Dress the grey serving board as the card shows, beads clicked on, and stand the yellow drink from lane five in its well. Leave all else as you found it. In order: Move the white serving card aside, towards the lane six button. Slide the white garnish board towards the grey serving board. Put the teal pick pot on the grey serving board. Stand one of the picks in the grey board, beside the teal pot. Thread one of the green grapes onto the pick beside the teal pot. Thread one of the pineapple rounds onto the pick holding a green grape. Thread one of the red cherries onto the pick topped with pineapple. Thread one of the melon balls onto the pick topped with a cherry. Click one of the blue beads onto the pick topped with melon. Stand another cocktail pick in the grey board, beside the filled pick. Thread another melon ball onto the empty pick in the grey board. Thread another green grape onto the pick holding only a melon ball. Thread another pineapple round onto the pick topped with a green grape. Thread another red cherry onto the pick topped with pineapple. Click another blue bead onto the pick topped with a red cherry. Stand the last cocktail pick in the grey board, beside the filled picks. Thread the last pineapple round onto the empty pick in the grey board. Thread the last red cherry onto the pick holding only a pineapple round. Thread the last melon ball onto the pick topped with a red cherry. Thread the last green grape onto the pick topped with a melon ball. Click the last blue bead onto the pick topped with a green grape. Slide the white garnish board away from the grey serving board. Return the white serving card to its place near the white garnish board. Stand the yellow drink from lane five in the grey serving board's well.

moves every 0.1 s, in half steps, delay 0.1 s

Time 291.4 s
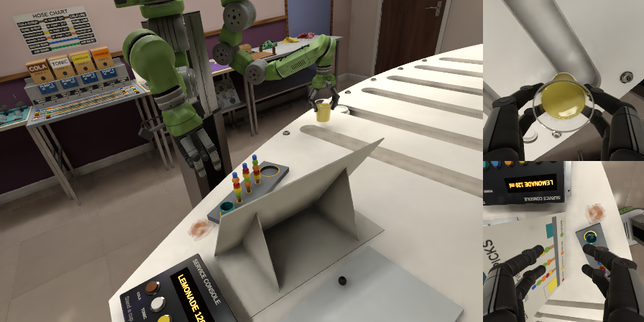C531 R467579382521598495451515586060t519462646i518538647m482538647r482462647e443551454 L571620536501600501400501503056t519536647i518465647m482465647r482535647e504579569

L432500411499518501500i500507499m500506499r500494499
L431500415496518502500t499495500i500509499m500508499r500492499
L431502418496518502500t499494500i500510499m500510499r500490499
L431500418499516501500t500494499
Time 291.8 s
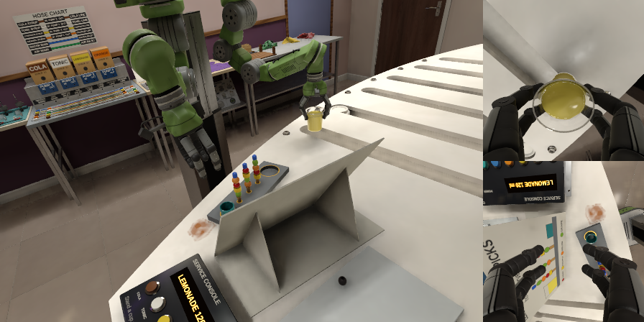C531 R467579382521598495451515586060t519462646i518538647m482538647r482462647e443551454 L560620520501600501401501514056t519536647i518464647m482465647r482535647e502577568

L431500418499516501500m500509499r500491499
L431500421499516501500t500496499i500507499m500507499r500493499
L430502422499516501500t500497500i500506499m500506499r500494499
L428500421499516501500i500505499m500505499r500495499
